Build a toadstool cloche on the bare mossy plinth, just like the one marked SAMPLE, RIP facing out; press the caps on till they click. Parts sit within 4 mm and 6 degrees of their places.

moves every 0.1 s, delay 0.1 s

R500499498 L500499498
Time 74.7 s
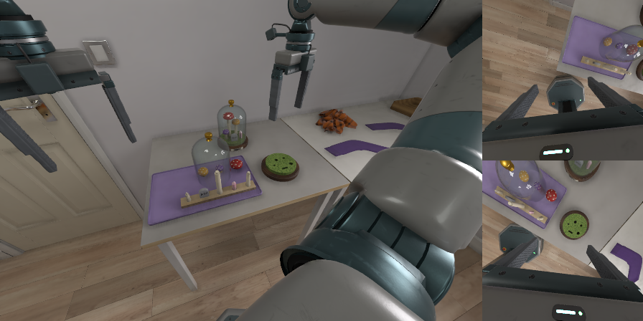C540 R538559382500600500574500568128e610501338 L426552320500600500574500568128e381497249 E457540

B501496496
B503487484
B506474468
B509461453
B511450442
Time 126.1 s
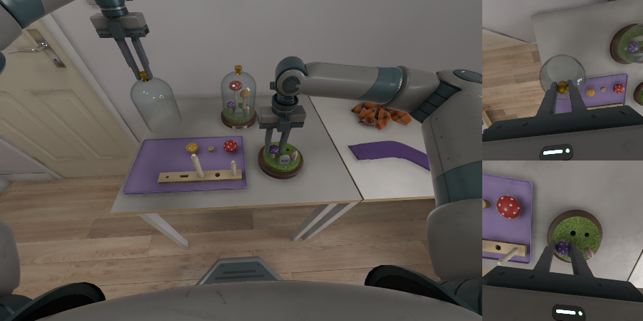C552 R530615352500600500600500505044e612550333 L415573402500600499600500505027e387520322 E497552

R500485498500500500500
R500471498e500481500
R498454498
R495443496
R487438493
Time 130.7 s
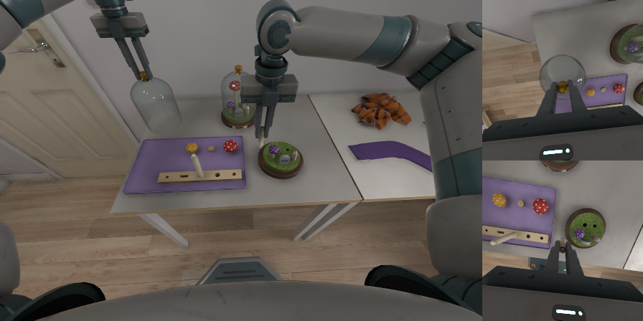C552 R521588349499600500600501505015e605532335 L415573402500600499600500505027e387520322 E497552

R559489527
R553502524
R546518521
R533538514
R521549509
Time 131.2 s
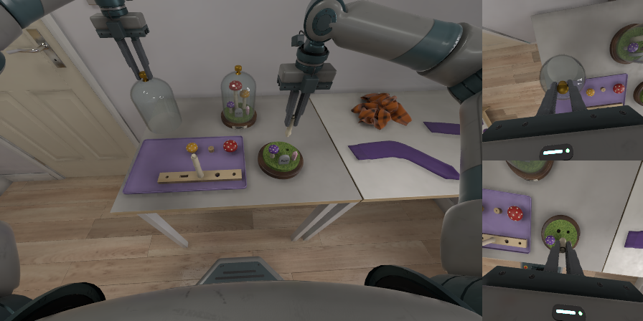C552 R543592360499600500600501505015e621537327 L415573402500600499600500505027e387520322 E497552

R510549504e508526497
R504538501e503518499
R501522499
hold
hold
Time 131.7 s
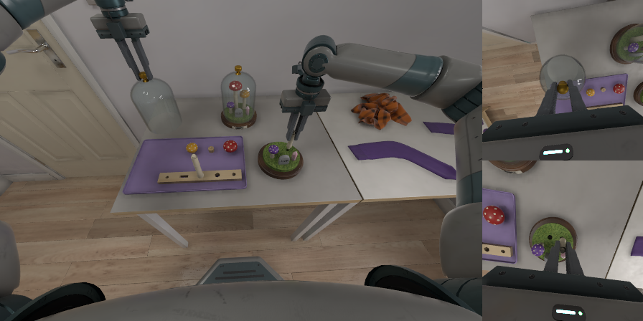C552 R546607361500600500600500505015e624545325 L415573402500600499600500505027e387520322 E497552

hold
hold
hold
R499499499
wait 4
R499501499
R499503499
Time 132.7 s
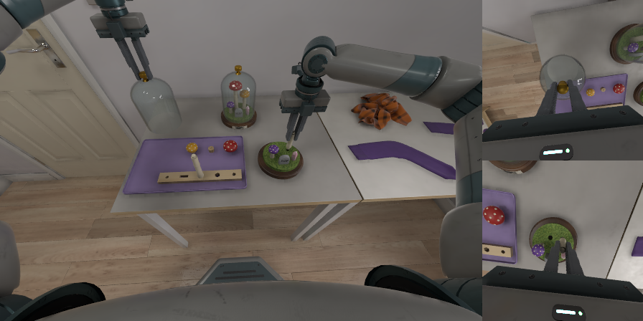C552 R546607361500600500600500505015e623545326 L415573402500600499600500505027e387520322 E497552

R499505499
R500505499
R500505498
R500505498
R500505499
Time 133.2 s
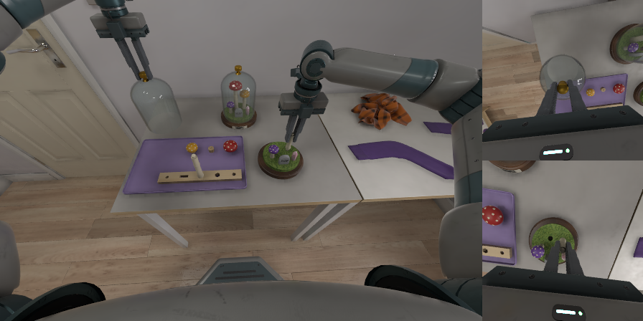C552 R546610361500600500600500505015e623547326 L415573402500600499600500505027e387520322 E497552

R500505499
R500506499
R500505499
hold
R500500499
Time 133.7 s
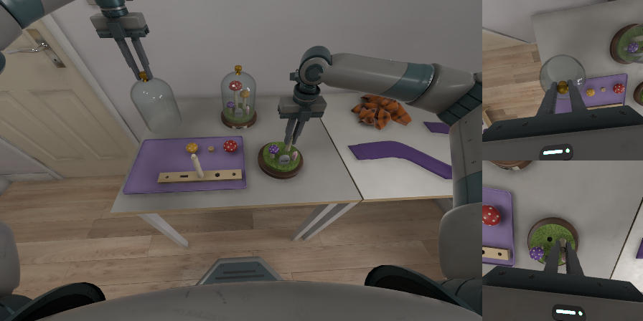C552 R546612361500600500600500505015e623548326 L415573402500600499600500505027e387520322 E497552

hold
hold
R500500499500500500510
hold
hold
hold
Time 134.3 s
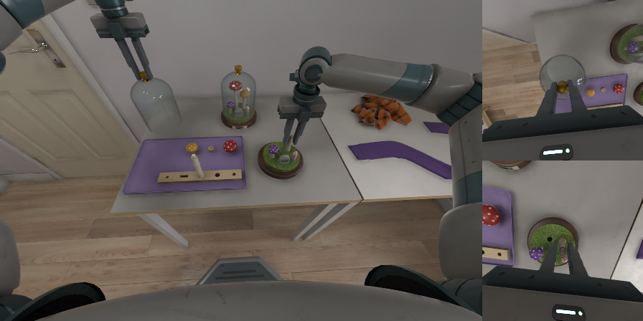C552 R546613361500600500600500505025e623548326 L415573402500600499600500505027e387520322 E497552

R500491499
R500478499
R500461499
R498446499
R494437499
R489433499e485463506
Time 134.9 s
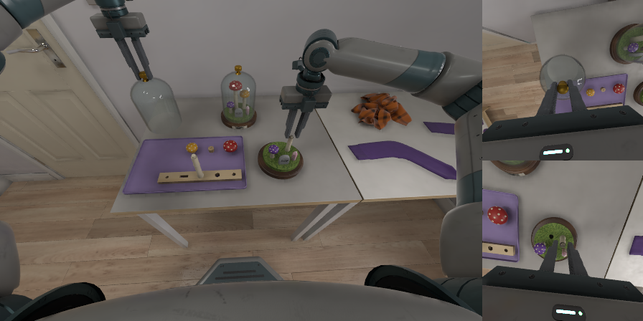C552 R545599361500600500600500505025e622540326 L415573402500600499600500505027e387520322 E497552

R481440500
R470453501
R457473501500500500537
R446492502
R439507502
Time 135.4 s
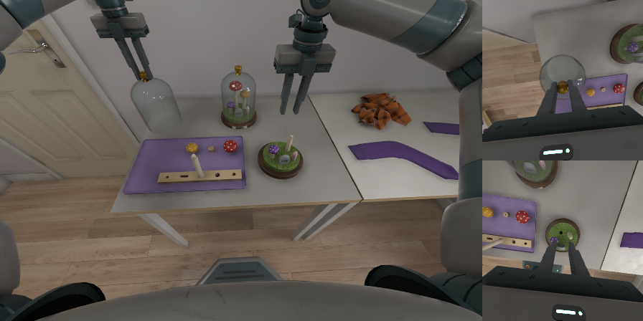C552 R533578361500600500600500505060e608528333 L415573402500600499600500505027e387520322 E497552

R436515503
R435517502e442504522
R435517502e441505519
R435517502e440506516
R436518502e438509514
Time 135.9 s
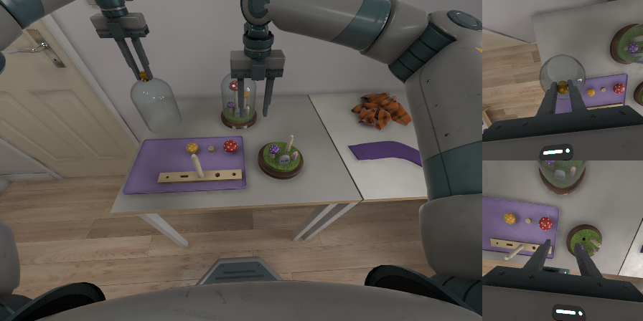C552 R504584363500600500600500505062e583530342 L415573402500600499600500505027e387520322 E497552

R436517502e439508510
R436517503
R436518503
R435518503
R437521503
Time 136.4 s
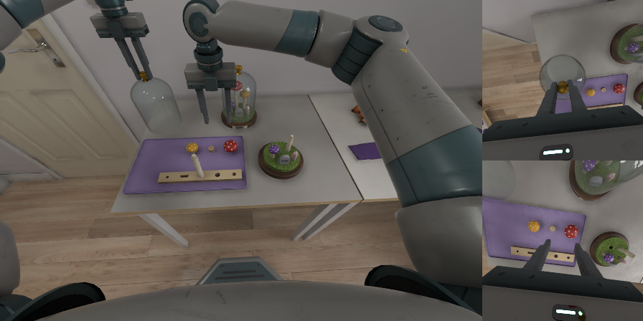C552 R475592365501600500600499505062e555533345 L415573402500600499600500505027e387520322 E497552

R441528502
R452538502
R465548501e463528495
R480550501e478529497
R491544500e489527499
